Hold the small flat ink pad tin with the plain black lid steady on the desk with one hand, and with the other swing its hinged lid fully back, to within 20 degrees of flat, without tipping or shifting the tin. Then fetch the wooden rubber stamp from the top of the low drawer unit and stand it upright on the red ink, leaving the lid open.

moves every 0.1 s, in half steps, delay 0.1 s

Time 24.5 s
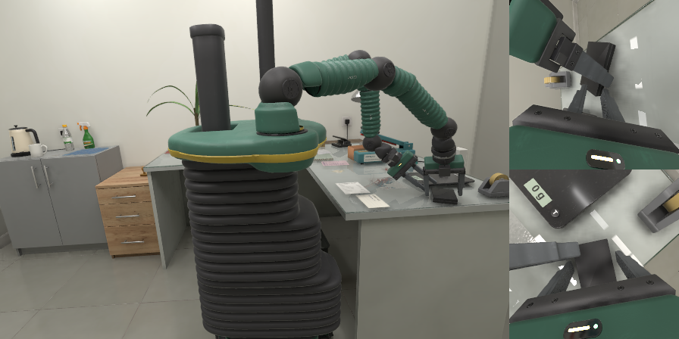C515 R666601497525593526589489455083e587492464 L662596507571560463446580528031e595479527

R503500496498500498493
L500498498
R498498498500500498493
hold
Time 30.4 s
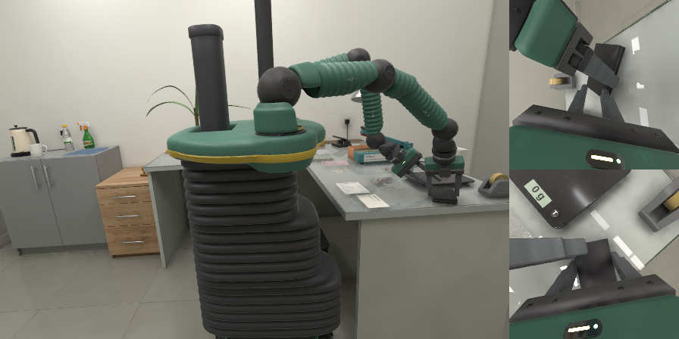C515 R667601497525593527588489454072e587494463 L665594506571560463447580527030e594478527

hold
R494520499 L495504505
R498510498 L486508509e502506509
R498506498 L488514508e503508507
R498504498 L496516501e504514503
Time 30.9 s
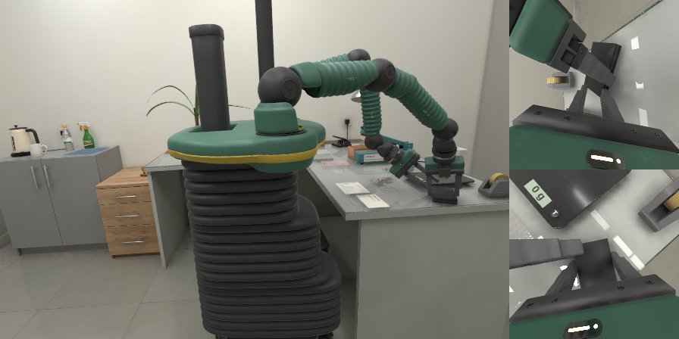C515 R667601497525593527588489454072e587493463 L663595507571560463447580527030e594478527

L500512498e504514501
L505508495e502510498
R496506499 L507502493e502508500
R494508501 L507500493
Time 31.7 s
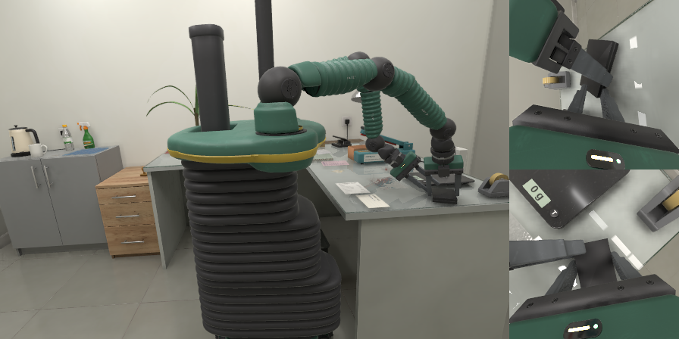C515 R667601497527593525588488453072e587492464 L664598507570561464445579528031e595481528

R484526507 L519478487
R482532507 L521472488
R480538506 L521468486
R480542508 L523464486495498493507
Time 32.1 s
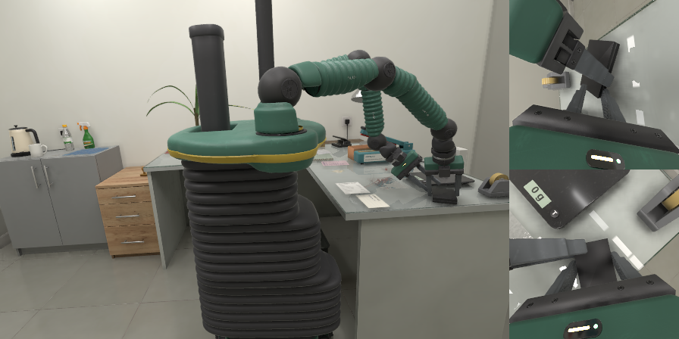C515 R667601497526593527588489453072e587492463 L665597506569564465444577530034e594479527

R480544508
hold
hold
hold
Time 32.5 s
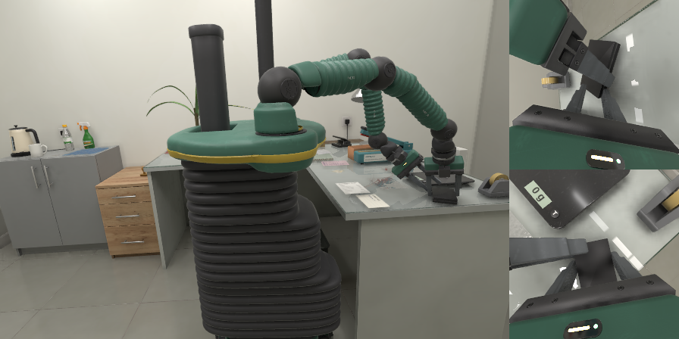C515 R667601497527592527588488454072e587492463 L665597506569564466443576530034e594478526

hold
hold
L523466486
R480546508 L523464486
L523462486
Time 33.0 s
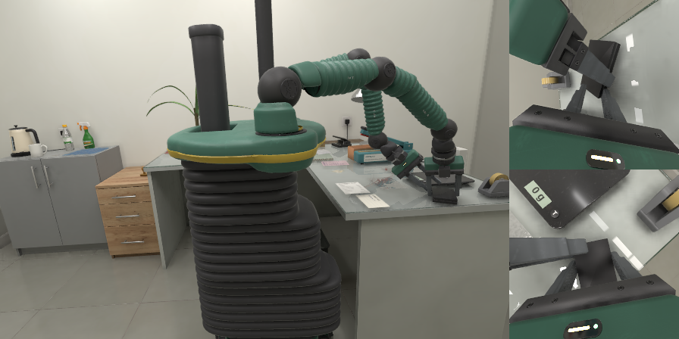C515 R667601497527592527588488454072e587492463 L665597506568565466443576530035e594478526

R478548508 L523460486
R478548510494496501490
R478548510494496501490 L511498496496500497500
R480548508494496501490
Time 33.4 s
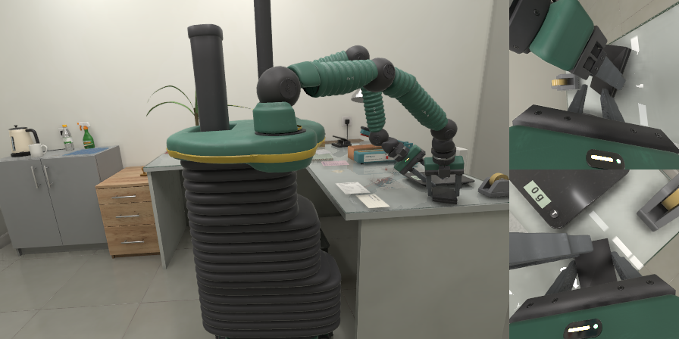C515 R667601497526593527588489454072e587493463 L667591504571561464446579528030e594476527

hold
R478546508494498499500
hold
hold
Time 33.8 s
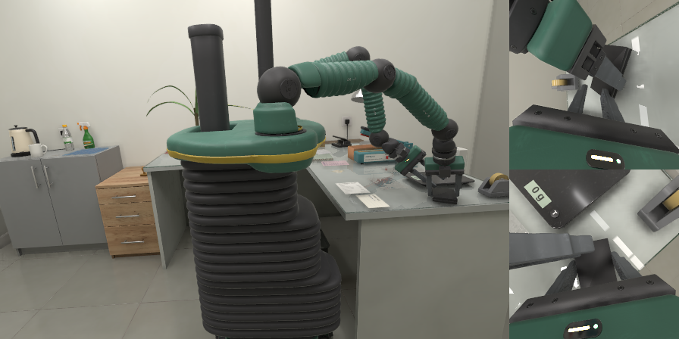C515 R667601497526593527588489454072e587493463 L667591504571560464446580528030e594477527

hold
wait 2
L503500505
hold
L501500504
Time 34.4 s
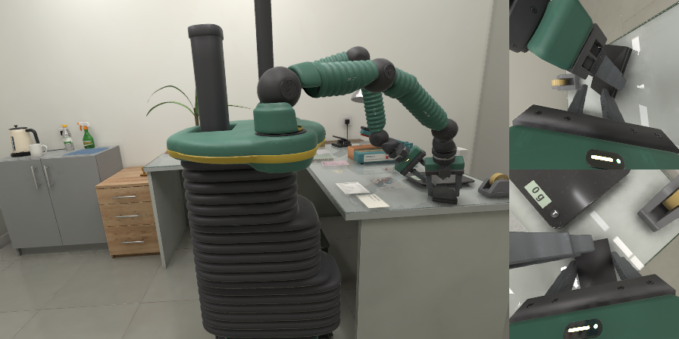C515 R667601497526593527588489454072e587493463 L667592505571560464446580528030e594477527

hold
hold
R485532505 L488494510491496502500
R489518502 L470488519482490507500
R494508501 L452482527474484509500
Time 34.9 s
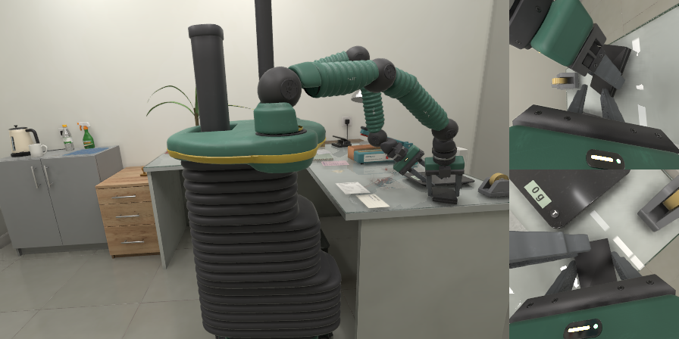C515 R667601497525593527588490454072e587493463 L664590506571560463444580521030e593475530

R496500499496498497510 L443478530467478512540
R498498500496498497506 L449482521460476515500
R496498501 L460490504454474515540
L469496494452472515540
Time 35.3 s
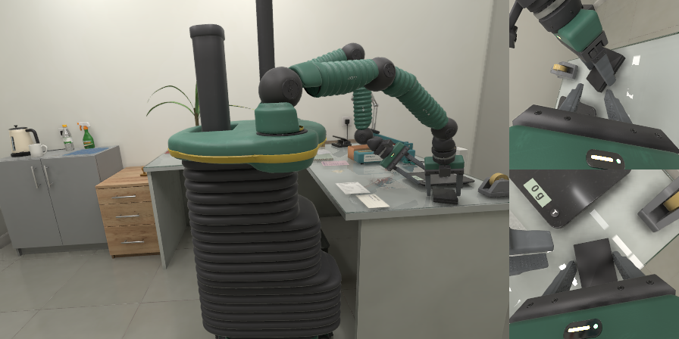C515 R667600497525593525588488455078e587492464 L654587511572556459435575487061e592472540

L476502489452472517540
L478504486452472517534
R498500498500500500460 L481504484452470517500
R498502498500500500460 L483508482452470517500
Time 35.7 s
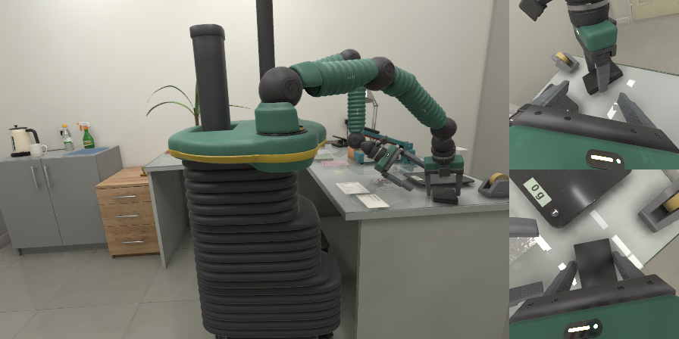C515 R667600497526593525588488455072e587492464 L650588508575550457434554448110e592477549

R498500498500500500490 L489510482452470517500
R498500498500500500490 L496514481452472517500
R498500498500500500490 L504520480452472517500
L512524478456474516500
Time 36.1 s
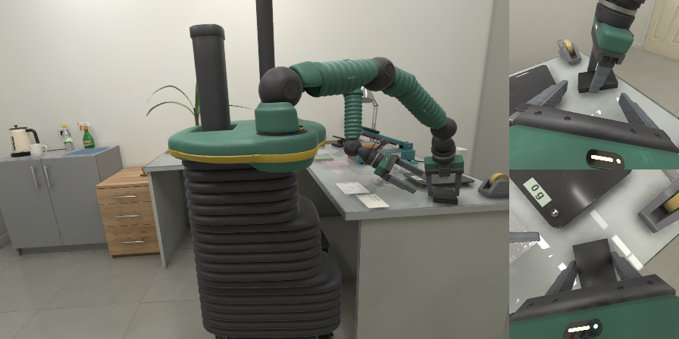C515 R667600497526593525589488455072e587492464 L649592504579544457444521420110e592487557

L521524476463476513500
L525520478476484509500
L524514480487492504500
L519508485
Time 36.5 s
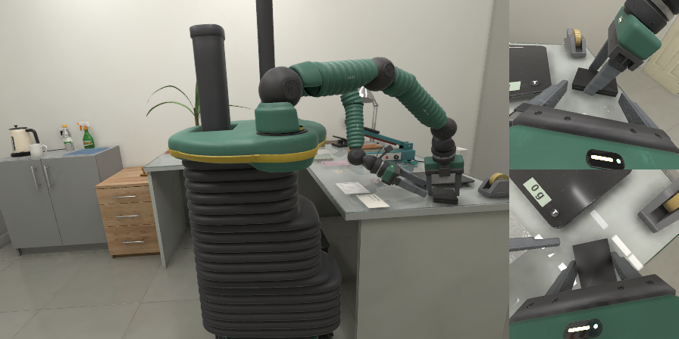C515 R667600497526593525589488455072e587492464 L654596501581541458454501411110e593495558

L514502491
L507498493500500500500
L501498496
hold
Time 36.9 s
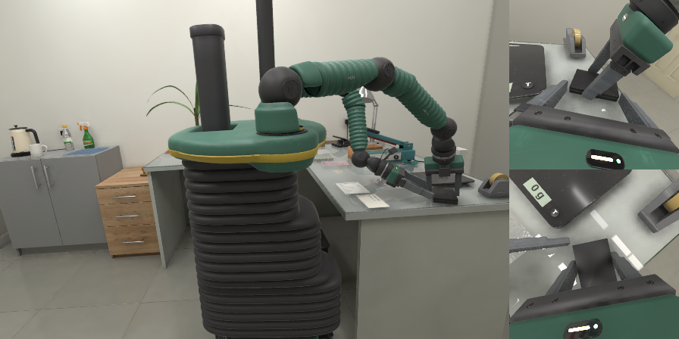C515 R667600497525593525589488455072e587492464 L656597499581540458454500411110e593498557

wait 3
L496496497
L497496495
hold
hold
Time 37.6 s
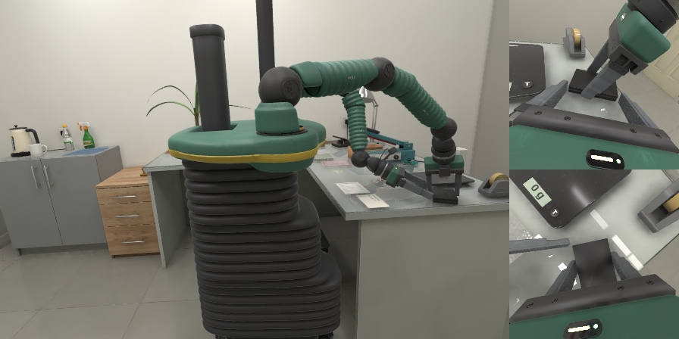C515 R667600497526593525589488455072e587492464 L656597498581540458454500411110e593498557

R498504500 L503498496
R496508499 L507498495
L507498493
R496508497 L507500493
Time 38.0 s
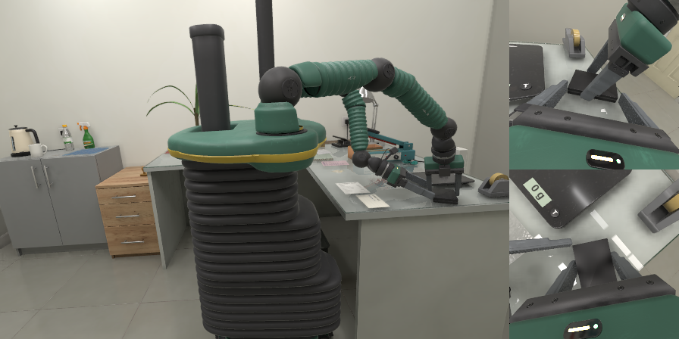C515 R667600497526593525589488455072e587492464 L657597498581540458454500411110e594498556

L509500494
L512498492
L514498491
L514498491
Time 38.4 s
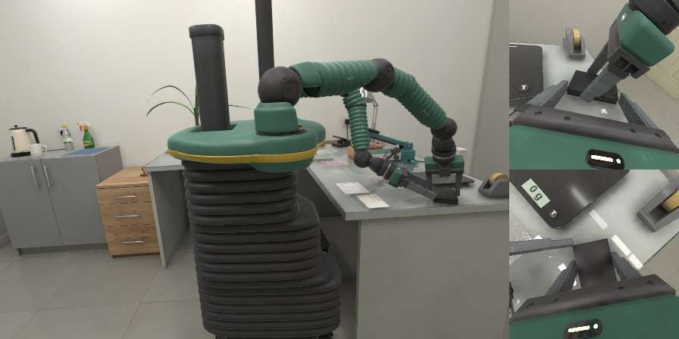C515 R667600497526593525588488454072e587493464 L658597497582541459455500411109e594498555

R492508500500496500500 L512498492
R489508502
hold
hold
R489506504 L498498498498500500500
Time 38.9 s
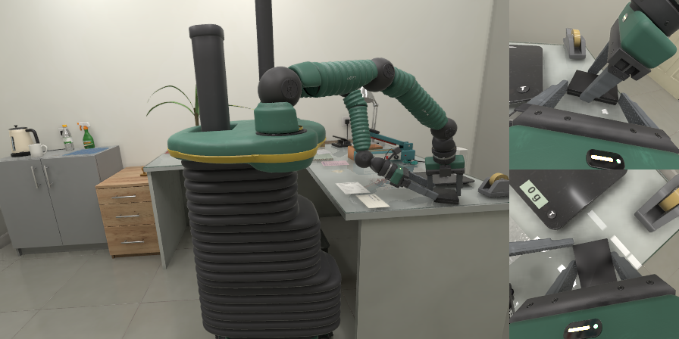C515 R668600496527593525587487453072e587492464 L659597497582541460456501410109e594498555

R487502504 L491498502498496500500
R488502500 L493498503498496500500
R491502494 L499498504
R493504495 L502498502500504500500e498500512
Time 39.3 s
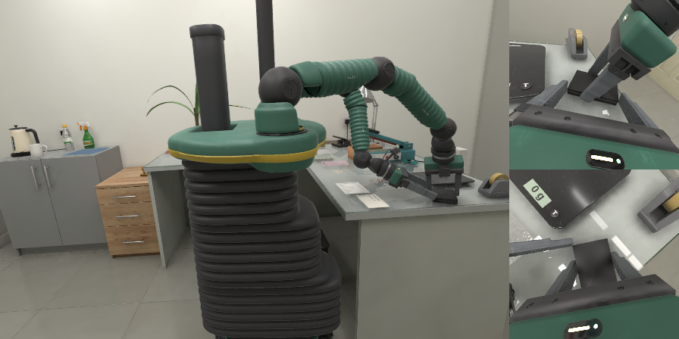C515 R667600497526593525588488454072e587491464 L658597497583540462459500409110e594498555

R495506495 L504498501500508500500e497498514
L506498499500510500500e498500510
R495508495 L506498499500508500500e499500506
R497508495 L505498497
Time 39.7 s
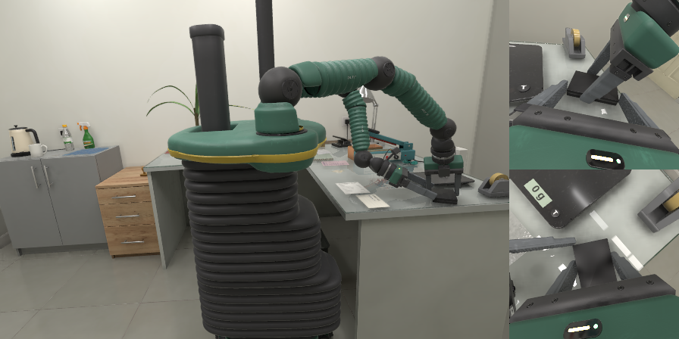C515 R667600497526593526588488455072e587492464 L659597497581541458454500411110e593498557

R496508497 L505498495502496500500
L505498493
L507496493
L505496495500498498500
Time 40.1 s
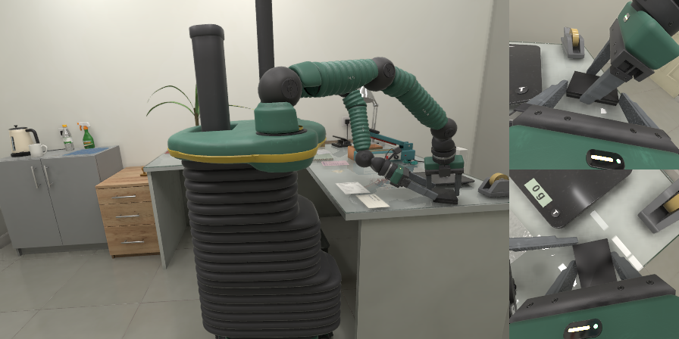C515 R667600497526593526589488455072e587492463 L659598497581541458454500411110e594498556

L505496495
hold
hold
L503498496500500500490
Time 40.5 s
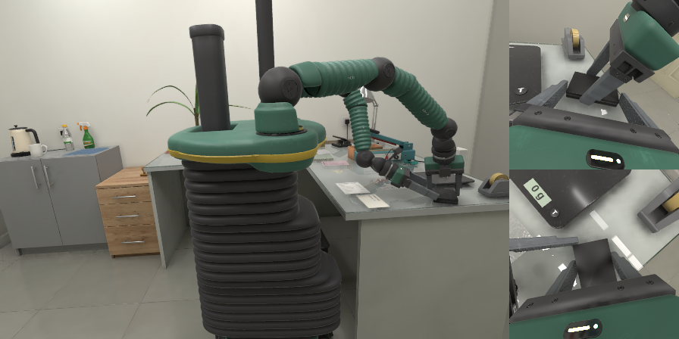C515 R667600497526593526588488455072e587492463 L660597496581541459454500411110e594498555

L501498496500500500490
L501498496498500500460
L501498496500500500490
L500496498500500500490
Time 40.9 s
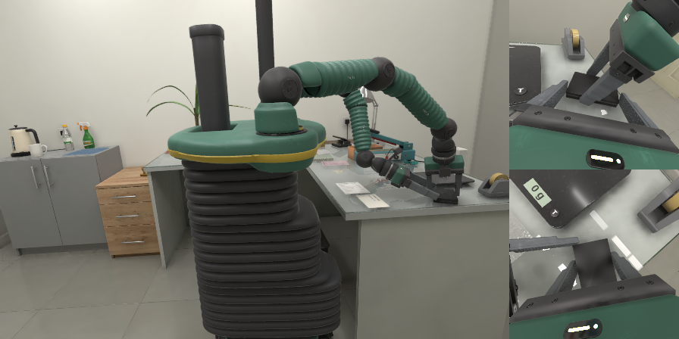C515 R667600497526593526588488455072e587492463 L660597496581541459454500411109e594498555

R496510499 L498494498500500500490
R498512498 L498490500
R498516498 L496484499
R501522496 L494478499
R501528494 L495472497
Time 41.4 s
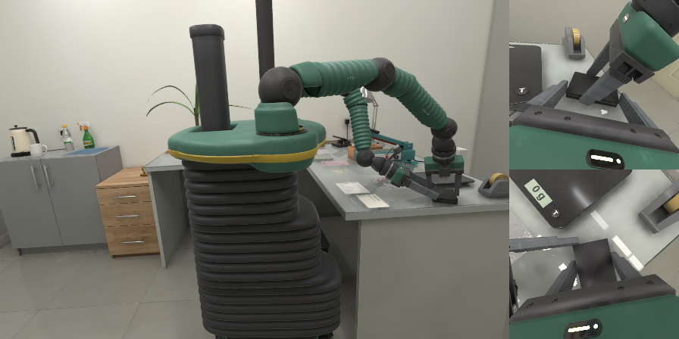C515 R667600497525593526589489455072e587493463 L660597497581543459455500411109e594497555

R502534492 L495468497
R502538492 L495464495497502495500
R502542492 L495462497
R499540494500502500490 L488484500
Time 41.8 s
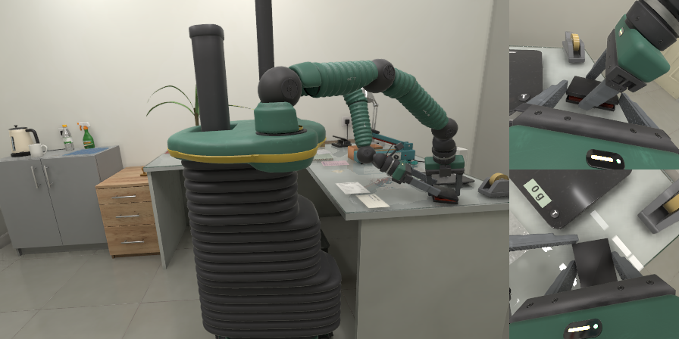C515 R667601497525593526589488455074e587494463 L661593496581542459455500411110e594494555

R499540494498502500490 L488488500
R499540496498502498490
hold
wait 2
R497530495 L492488498497502495500
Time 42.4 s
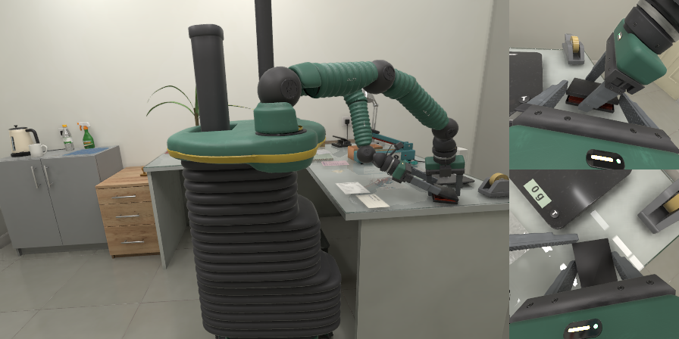C515 R667601497525593526589489455074e587494463 L661593496581541459455500411109e594494556

R497518495 L496484497495502493500
R497510495 L501478496496500491500
R497502495498500500510 L503476495494500491500
R497502495498500500506 L503478495496500491500
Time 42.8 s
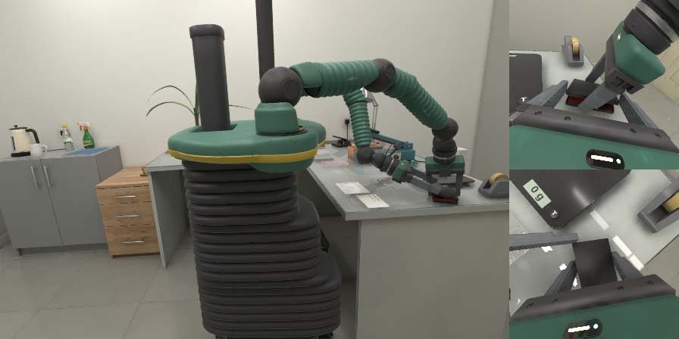C515 R667601497525593526588488455075e587493463 L661591496582538458454500411110e593495556

R496502499
hold
hold
hold
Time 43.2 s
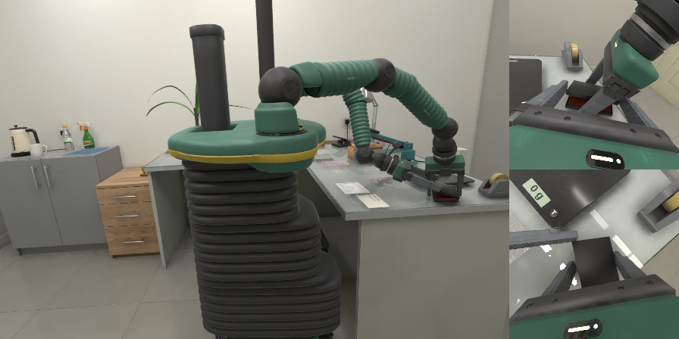C515 R667600497525593525588488455081e587493463 L661589496583535457454500411109e593495557

R498502500500500498493 L498498498498500498510
hold
hold
L500498498
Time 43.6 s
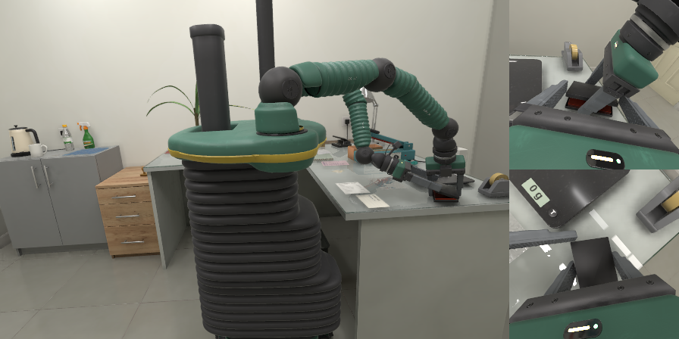C515 R668601496526593525588488455075e587493463 L661589496584534457455500411110e593495557

R496502501 L498496498
R496502499 L494494501
R498504500 L489492504
L489492504
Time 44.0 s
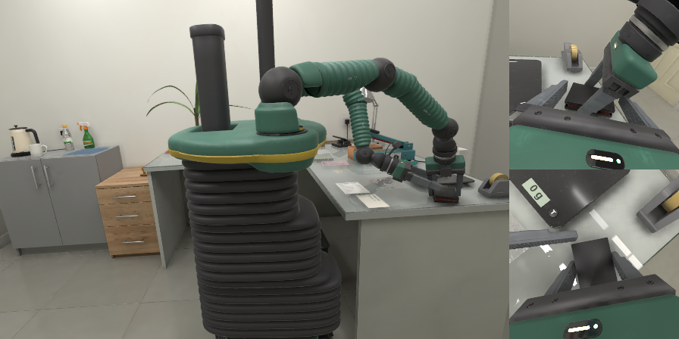C515 R667601496526593526588488455074e587492463 L661589496584534457454500411110e593495557

L491492502
hold
hold
hold
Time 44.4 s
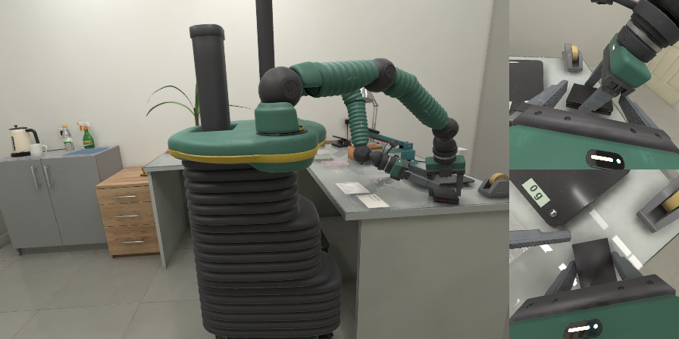C515 R667601496525593526588488455074e587493463 L659588497584534457454500411110e593494558

L484500507504502501500
L468500516508504500480
L458500524515510495500
L458500528526516491460
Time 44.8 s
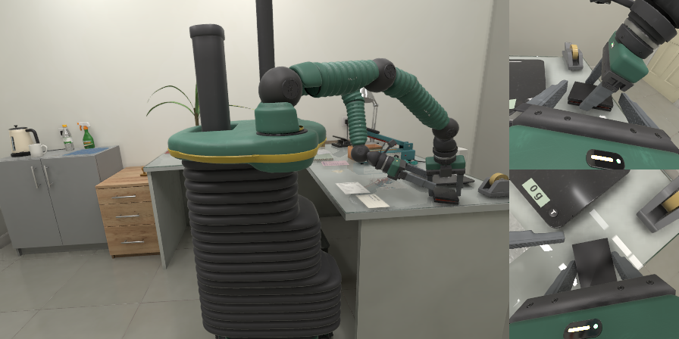C515 R667601496525593526588488455074e587493463 L655588499583535457452504412100e592492559

L468500526537520487460
L479500522544524486460
L491502516548526485466
L499504514550528485500
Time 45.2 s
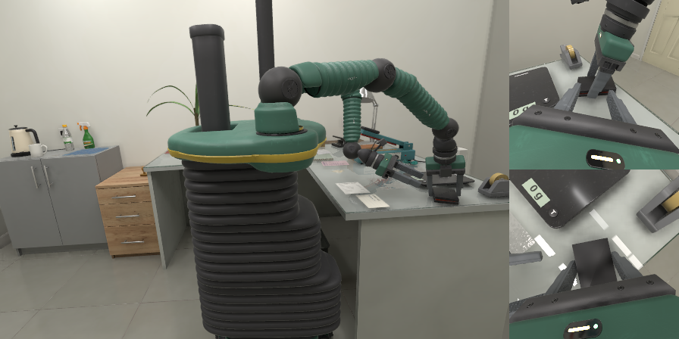C515 R667601496525593526588488455074e587493463 L649589504580539454442528423050e592487558

L506506513550528485500
L510508512550526485500
L512508511548526483500
L516508509548528483500
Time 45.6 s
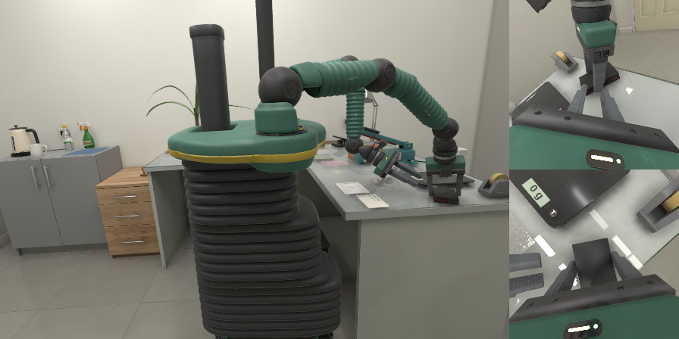C515 R667601496525593526588488455074e587493463 L650590507575548455434559453030e593480549

L517508507550528485500
L519508506548526485500
L522508504545524487500
L524510503541522488500
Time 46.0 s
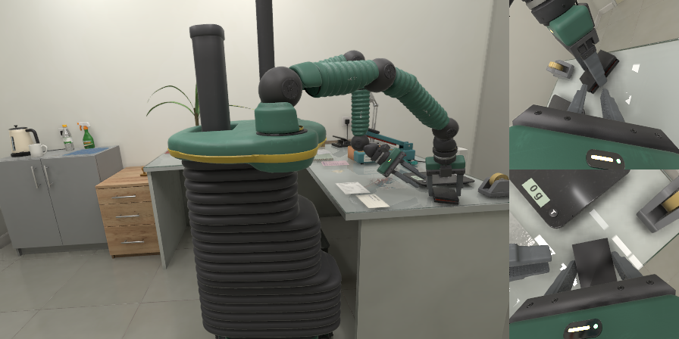C515 R667601496525593526588488455074e587493463 L654593510572555458438578497030e594477537

L525510495535518489500
L529512487528514491500
L527508485520508494500
L521506486511504496500
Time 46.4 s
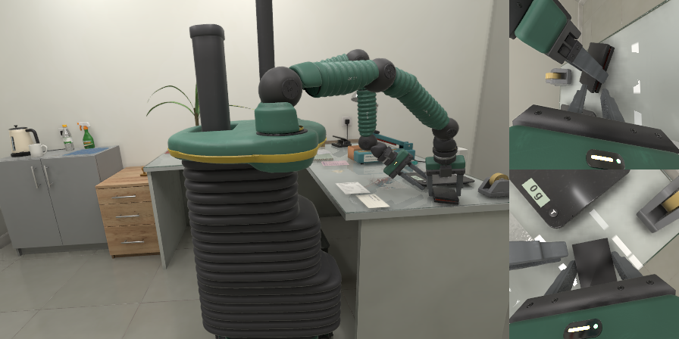C515 R667601496525593526588488455074e587493463 L660595509571559462445580522030e594478530

L516504489506502499500
L514500491
L509496494
L507494495
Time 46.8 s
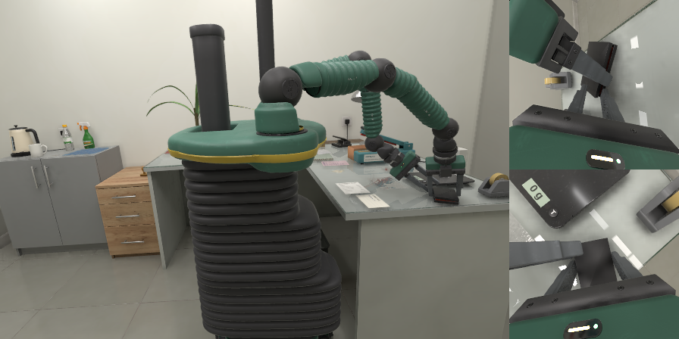C515 R667601496525593526588488455074e587493463 L664597506571560464446580528030e595480527

L507490495
L505486495
hold
hold
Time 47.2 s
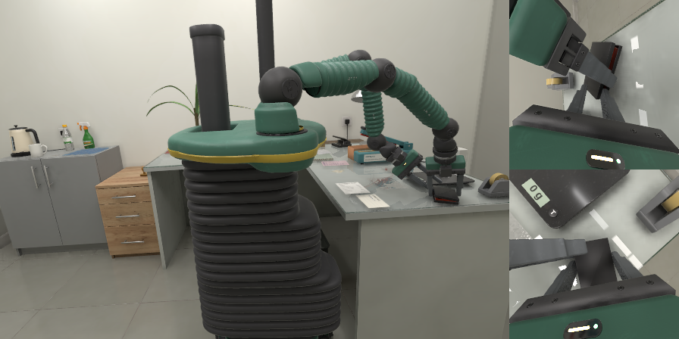C515 R668601496525593526588488455075e587493463 L666595505571561464446580528030e594479526

L500498498
hold
L502494498
L507484495498500500500
R498502500 L511474494
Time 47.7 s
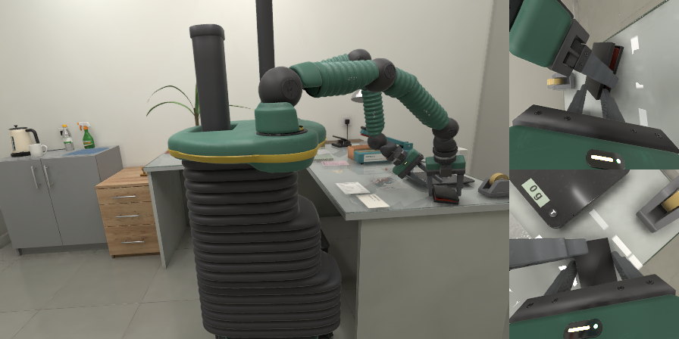C515 R668601496526593526588488455075e587493463 L666594505571561464446580527031e594478526

L518470493
R498500500 L519474496
R498498500498500500497 L513482498
R498496500498500500513
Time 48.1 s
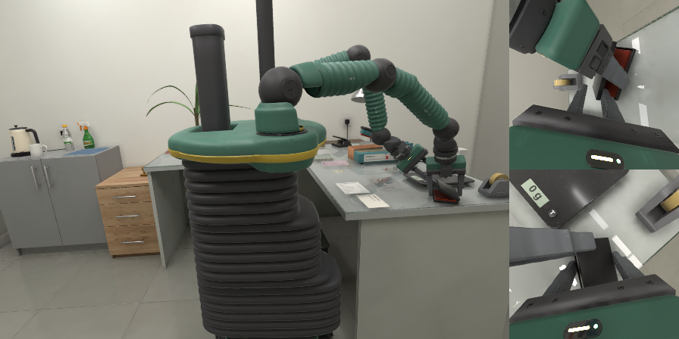C515 R668601496526593526588488455077e587493463 L669589504571560463446580527031e593475526

L498498500
hold
hold
hold
R490496488500502500500
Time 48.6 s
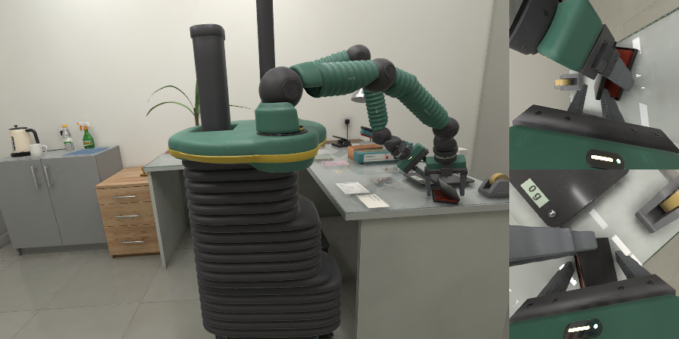C515 R668600496526593525588488455090e587493463 L670589504571560463446580527030e593475526

R485496475501506504500
R478494457501510506500
R470494445498512508500
R467492440498514508500
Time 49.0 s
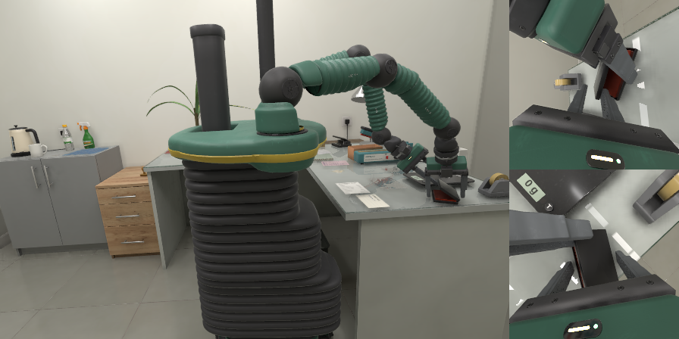C515 R664600490524594524586491450090e587486461 L670589504571560463446580527030e593475526

R469492441498514508500
R485496450498512508500
R504498458499510506500
R518500469499506504500
